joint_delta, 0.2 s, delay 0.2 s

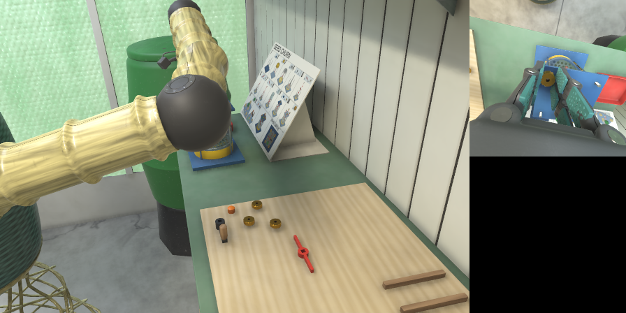R joints 105 21 96 101 -74 -98 -85, 649 90 196, 0 0 -100, 23 97 0, 22. Torso joints 527. Base. Camera 445 -900 555, 26 84 -47, 94 -33 -6

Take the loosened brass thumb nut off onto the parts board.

R470497537499478470030490 T501 B500500500
